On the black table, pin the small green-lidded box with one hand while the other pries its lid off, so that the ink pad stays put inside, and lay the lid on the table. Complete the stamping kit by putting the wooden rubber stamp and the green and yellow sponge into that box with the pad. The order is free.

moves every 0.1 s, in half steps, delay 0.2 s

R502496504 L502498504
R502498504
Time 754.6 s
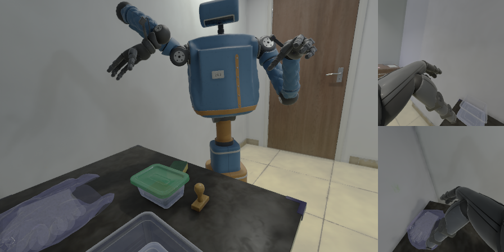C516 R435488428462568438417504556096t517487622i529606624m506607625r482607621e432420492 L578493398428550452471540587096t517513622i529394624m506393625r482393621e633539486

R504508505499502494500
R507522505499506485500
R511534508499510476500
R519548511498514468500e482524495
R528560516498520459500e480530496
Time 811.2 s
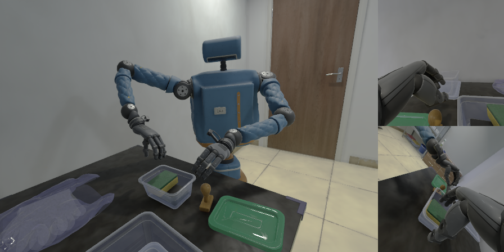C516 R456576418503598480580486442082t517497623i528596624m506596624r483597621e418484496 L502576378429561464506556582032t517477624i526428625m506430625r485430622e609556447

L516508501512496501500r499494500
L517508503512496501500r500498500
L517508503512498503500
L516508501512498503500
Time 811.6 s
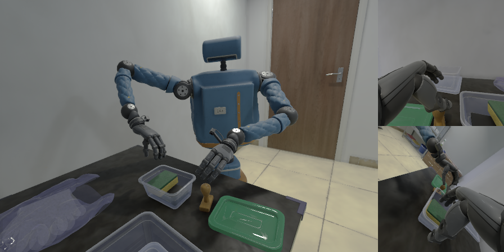C516 R456576418503598480580486442082t517497623i528596624m506596624r483597621e418484496 L505579378430563467504549587059t517491624i527416625m506415625r484416621e611555447

L516508501512496501500
L517508503512496501500
L516506501512498501500
L514506502511498499500e507486492
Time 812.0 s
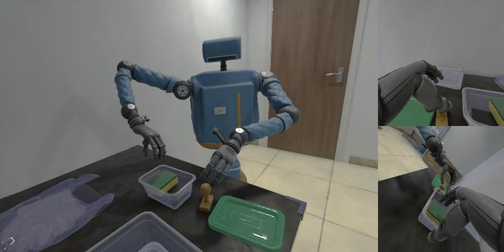C516 R456576418503598480580486442082t517497623i528596624m506596624r483597621e418484496 L508582378429565472501540591060t517492624i527416625m506415625r484415621e614555446

L512504501507498501500e504488494
Le499496498
L504496503500500500500
hold
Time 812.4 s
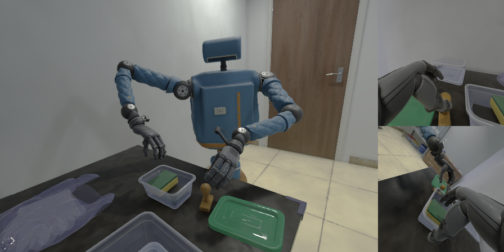C516 R456576418503598480580486442082t517497623i528596624m506596624r483597621e418484496 L511583378429566475499534594060t517492624i527416625m506415625r484415621e615553445

L501496502
L498504501
L494518501
L493528499
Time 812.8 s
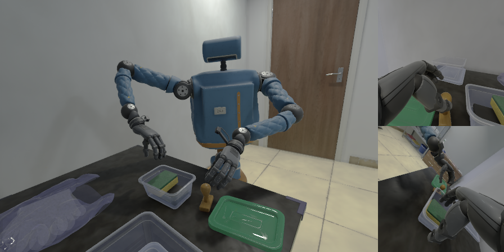C516 R456576418503598480580486442082t517497623i528596624m506596624r483597621e418484496 L511584378430567475499534594060t517492624i527416625m506415625r484415621e615553445

L493528499i500499500m500501500
L493526499t500496500i500504500m500505500r500505500
L493526499
L496516500t500496500m500505500r500505500
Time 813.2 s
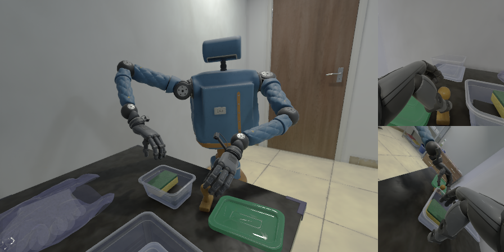C516 R456576418503598480580486442082t517497623i528596624m506596624r483597621e418484496 L509591377429567475499534594058t517491624i527416625m506416625r484416621e611557448

Lt500496500i500505500m500505500r500505500
Lm500506500r500505500
Lt500496500i500505500m500506500r500505500
Lt500496500i499506500m500506500r500505500
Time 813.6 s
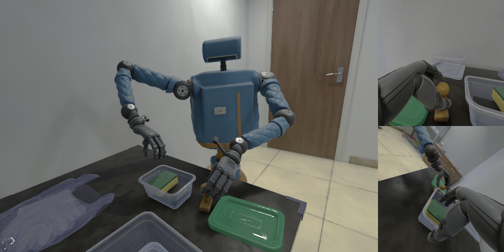C516 R456576418503598480580486442082t517497623i528596624m506596624r483597621e418484496 L508593377429566475499534594047t517486624i526422625m506423625r485423621e609559449

Lt500496500i499506500m500506500r500505500
Lt500496500i499507500m500506500r500505500
Lt500495500i499507500m500506500r500505500
Lt500495500i499507500m500506500r500506500
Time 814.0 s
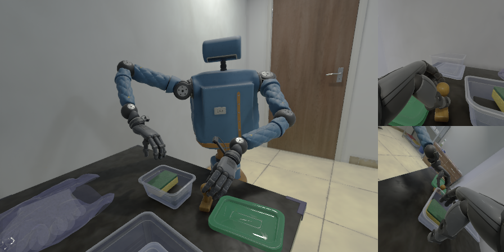C516 R456576418503598480580486442082t517497623i528596624m506596624r483597621e418484496 L508593377429566475499534594035t517481624i526429625m506431625r485429621e609559449

Lt500498500i500503500m500506500r501506500
Lt500497499i500504499m500501499r501506500
Lt500489498i499507498m500502499r501507500
Lt501484496i499510497m500503498
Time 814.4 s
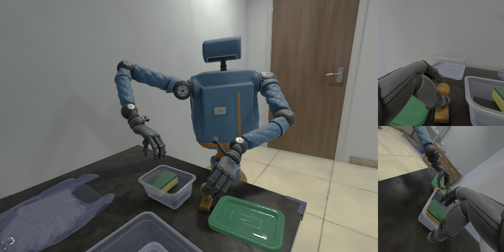C516 R456576418503598480580486442082t517497623i528596624m506596624r483597621e418484496 L508593377429566475499534594029t517480624i525433626m506436625r486436621e609559449

hold
Lt502485497i499510497m500505498
Lt502485497i499511497
hold
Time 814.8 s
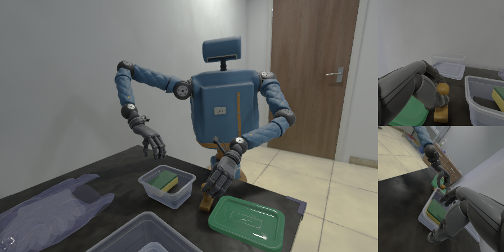C516 R456576418503598480580486442082t517497623i528596624m506596624r483597621e418484496 L508593377430566475499534594027t516478623i525434625m506436625r486442621e609559449

Lt502484497
L502488504t502483497
L500472504i499512497
L497454504t503483496e504470485
L495442504t503482496e504462480
L495436504t504481495i499513496m500506498e502462481
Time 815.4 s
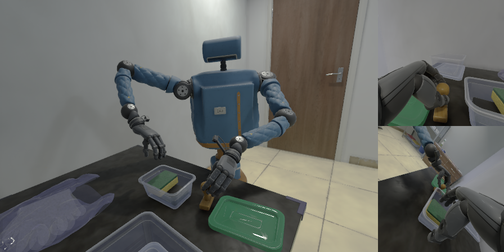C516 R456576418503598480580486442082t517497623i528596624m506596624r483597621e418484496 L508591377430567475499534594027t516478624i525434625m506436625r486442621e610557448

L495434507t504480495e503462483
L486434509500502500500e497462486
L479440512500506500500e489462486
L465450519500512500500e481464489
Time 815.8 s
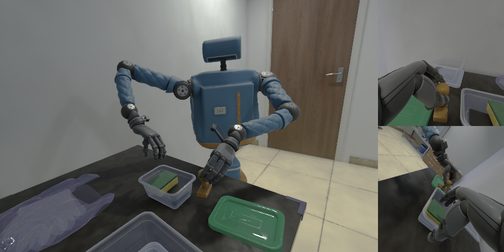C516 R456576418503598480580486442082t517497623i528596624m506596624r483597621e418484496 L506576378430567475499534594026t516478624i525434625m506436625r486442621e611547443

L452462525500518500500e470468492
L441476529500522500500e461472497
L435488531500524500500e453476500
L441496529500522500500e453482503
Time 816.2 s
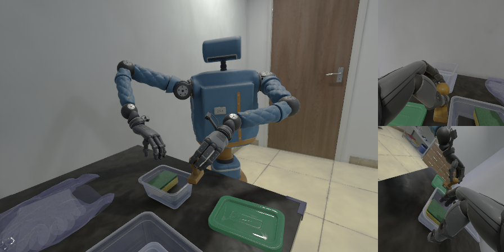C516 R456576418503598480580486442082t517497623i528596624m506596624r483597621e418484496 L496567382427567483509534594026t516478624i525434625m506436625r486442621e605540441

L450498524498518501500e455482504
L461498521499514503500
L472498516500512500500
L486498509
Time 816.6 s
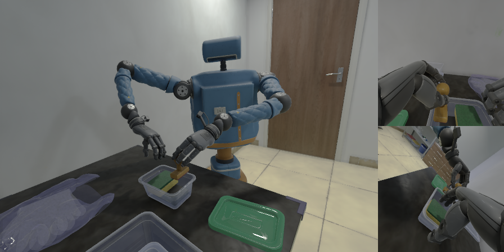C516 R456576418503598480580486442082t517497623i528596624m506596624r483597621e418484496 L483567388426567494524534591026t516478624i525434625m506436625r486442621e596537442

L496496506500502500500
hold
L504496503
hold
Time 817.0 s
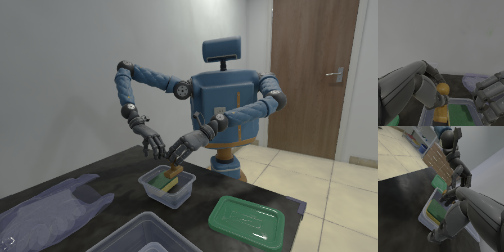C516 R456576418503598480580486442082t517497623i528596624m506596624r483597621e418484496 L480567389426567498528534590026t516478624i525434625m506436625r486442621e594535442

L504508503500498500500
L504526503500494500500
L505538502498492501500
L505544502498492501500
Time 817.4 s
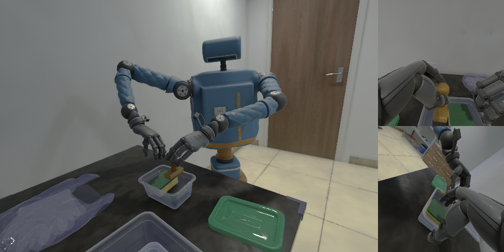C516 R456576418503598480580486442082t517497623i528596624m506596624r483597621e418484496 L480570389426567497526534590026t516478624i525434625m506436625r486442621e594538443

L504546503
L502542504500498500500
L504536503
L504528503
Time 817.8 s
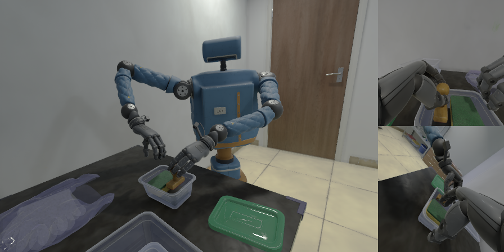C516 R456576418503598480580486442082t517497623i528596624m506596624r483597621e418484496 L481580389426567493523534591026t516478624i525434625m506436625r486442621e592548447

L504522503
L502518504
L502510504
hold
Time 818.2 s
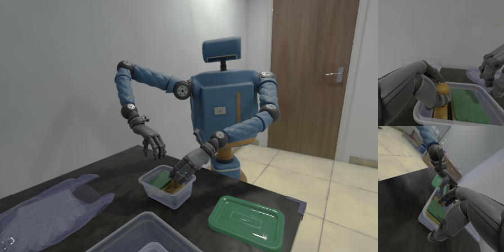C516 R456576418503598480580486442082t517497623i528596624m506596624r483597621e418484496 L481587389426567493522534591026t516478624i525434625m506436625r486442621e591552449

hold
L503498501t504482496i499513496m500505498
Lt502492499i499506499m500502500
L502498504t499500500i500499500m500499500
L502498504t499501500r500499500
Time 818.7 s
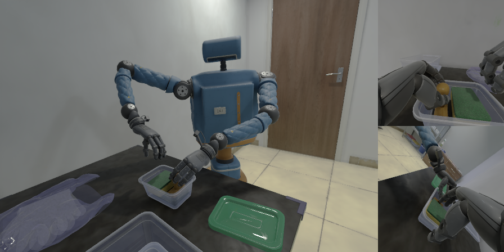C516 R456576418503598480580486442082t517497623i528596624m506596624r483597621e418484496 L481587389426567493522534591026t518478624i525434625m506436625r486442621e591552449

Lt499501500i500499500m500498500r500498500
Lt500502500i500498500m500498500r500497500
Lt500504500i500496500m500496500r500495500
L504494503t500508499i501490499m500489499r499485500
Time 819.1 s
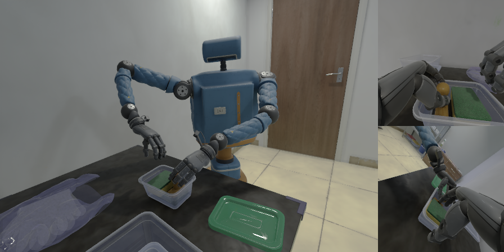C516 R456576418503598480580486442082t517497623i528596624m506596624r483597621e418484496 L481587389426567493522534591031t517480624i525431626m506433625r486440621e590552449

L511476504t500510500i501487499m500486500r498480500e512482488
R500496504 L518456505t500506500i501491499m500489500e525470479
R497492512 L525444506t500502500e535466476
R493488523 L534442510e546468476
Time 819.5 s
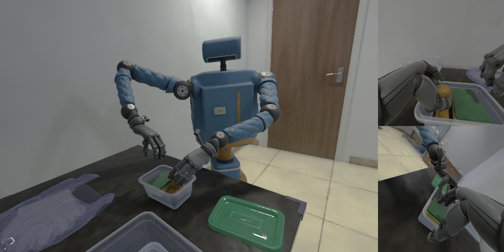C516 R456576418503598480580486442082t517497623i528596624m506596624r483597621e418484497 L482583389426567493522534591053t517489624i527419625m506420625r485421621e594549447

R490486529 L550448520t500499500r500499500e563478478
R487486528 L564458531e579488484
R487486528 L574470538e584494490
R488488530 L574478538e581498497
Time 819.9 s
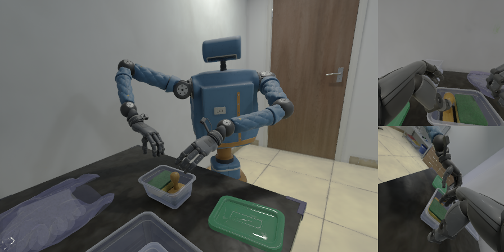C516 R454574422503598480580485442082t517497623i528596624m506596624r483597621e418482501 L491573392426567493522534591054t517489623i527418624m506418625r484418621e603545443

R489488528 L560482531e564498500
R489488523 L540488523e543498501
R494492514 L520494513
hold
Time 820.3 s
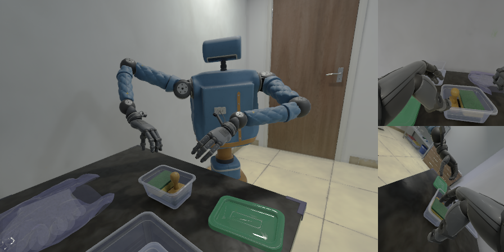C516 R451572428503598479580485442082t517497623i528596624m506596624r483597621e419480508 L505569399426567493522535591054t517489624i527418624m506418625r484418621e623544442

hold
hold
hold
hold
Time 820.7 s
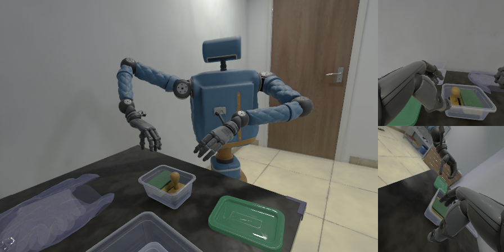C516 R451572429503598480580486442082t517497623i528596624m506596624r483597621e419480509 L506569400426567493522534591054t517488624i527418624m506418625r484418621e623544442

hold
hold
hold
L504496503
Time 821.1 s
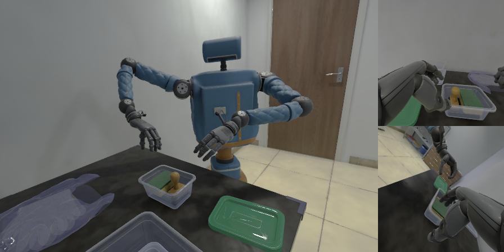C516 R451572429503598480580486442082t517497623i528596624m506596624r483597621e419479509 L506569400426567493522534591054t517488624i527418624m506418625r484418621e623544442

hold
hold
hold
hold
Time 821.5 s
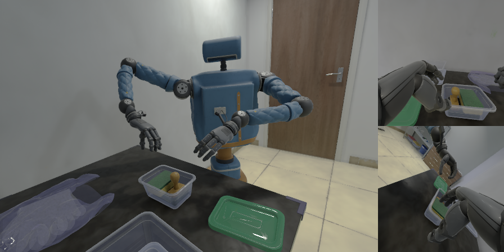C516 R451572429503598480580486442082t517497623i528596624m506596624r483597621e419479509 L506569400426567493523534591054t517488624i527418624m506418625r484418621e624544442

done
